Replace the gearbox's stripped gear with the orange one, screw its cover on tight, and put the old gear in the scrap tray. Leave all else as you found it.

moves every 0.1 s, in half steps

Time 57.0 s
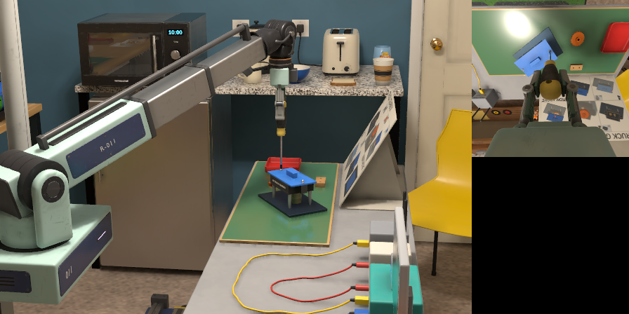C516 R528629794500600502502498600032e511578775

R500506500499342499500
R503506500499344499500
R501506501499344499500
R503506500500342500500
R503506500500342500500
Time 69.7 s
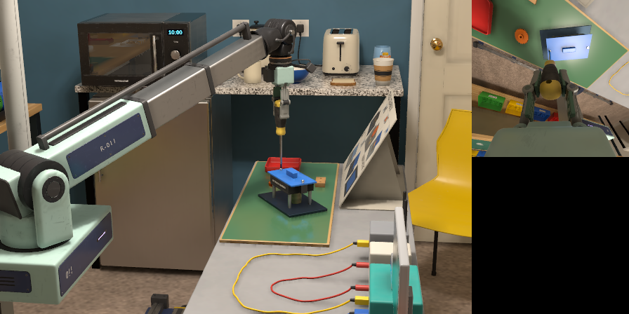C516 R528628794501600499538499407032e511578777

R500482500500592500500
R501490499500634500500
R501496499500650500500
R500500497500654500500
R499500499500654500500
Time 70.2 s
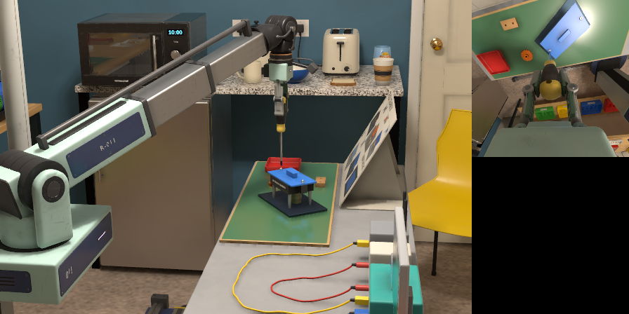C516 R528626794500600499457499410032e512576777

R499500499500654500500
R500500500500654500500
R500500500500656500500
R500500500501656501500
R499500499501656501500
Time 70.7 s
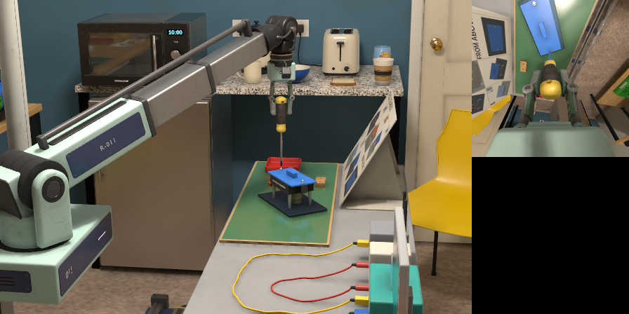C516 R528626794499600500400499498032e512576776

R499498499500654500500
R499498499500654500500
R499498501500654500500
R499500501500656500500
R499500501500656500500
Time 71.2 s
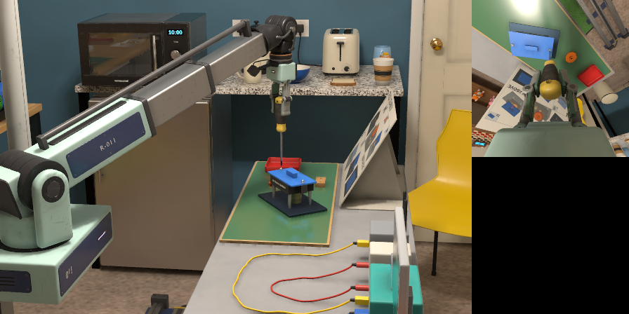C516 R528626794500600501454499589032e512576776

R499500501500656500500
R500500500500654500500
R500500500501654501500
R500500500501654501500
R500504500500656500500
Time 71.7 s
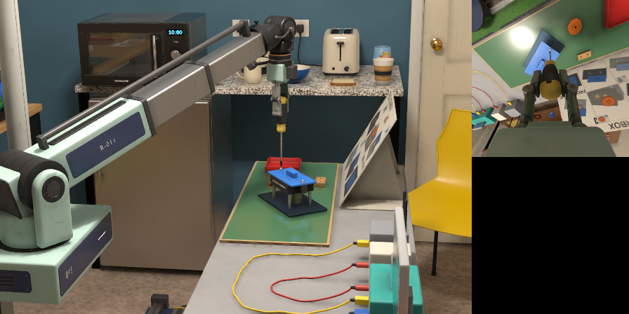C516 R528626794501600501549499587032e511576776

R501510501500648500500
R500516503500606500500
R501520501500550500500
R500514500500472500500
R499508499500408500500
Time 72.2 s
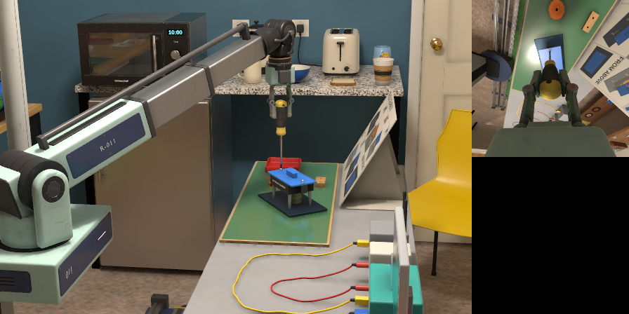C516 R528628794501600501595499531032e511578776

R499506499500366500500
R499506499500348500500
R500506500500344500500
R501506499500342500500
R501506499500342500500
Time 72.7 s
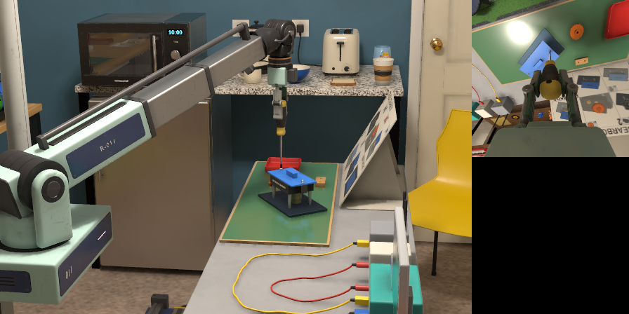C516 R528628794501600502525498597032e511578776

R501506499500342500500
R501506499499342499500
R501506501499344499500
R501506501499344499500
R503506500500342500500
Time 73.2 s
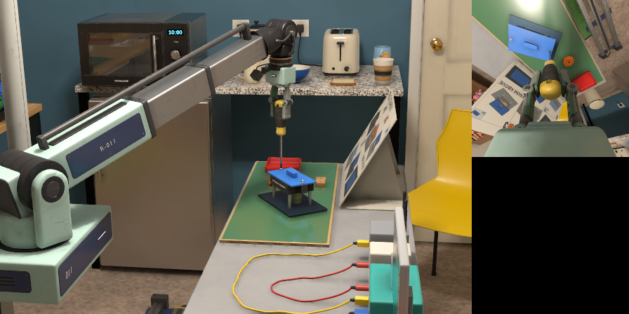C516 R528628794499600501424499565032e512578776

R503506500500342500500
R503506500500342500500
R501506501500342500500
R501506501499342499500
R501506501500342500500
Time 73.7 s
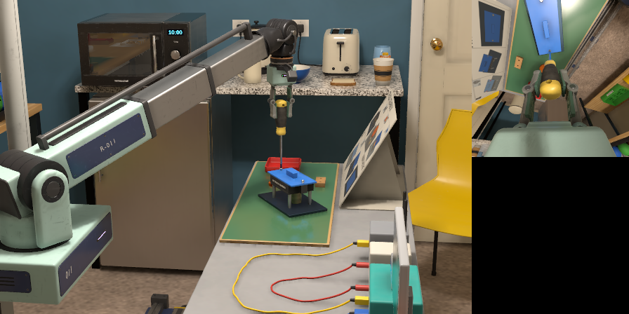C516 R528628794499600500408499461032e512578776

R501506501500342500500
R501506501500342500500
R500506503500344500500
R499506501500344500500
R499506501500352500500
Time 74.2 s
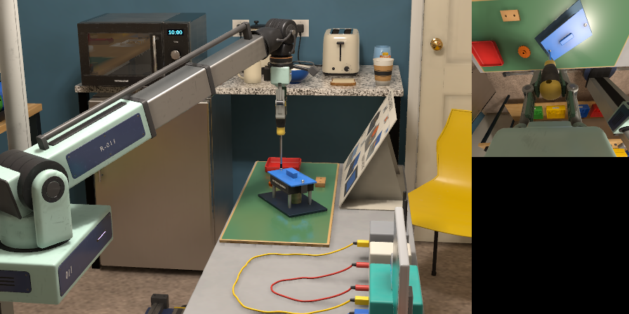C516 R528628794500600499494499400032e512578777

R499506501500392500500
R500506500500438500500
hold
hold
hold
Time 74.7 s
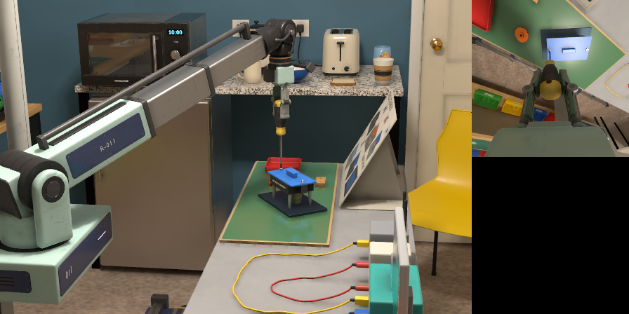C516 R528628794501600499541499409032e511578777

hold
R500496500
R500488500500508500500
R500484500500548500500
R500482500500596500500
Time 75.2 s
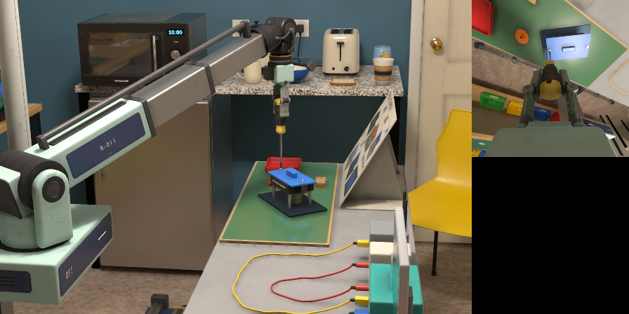C516 R528627794501600499528499404032e511577777

R501490499500634500500
R501496499500650500500
R500498497500654500500
R499500499500656500500
R499500499500656500500
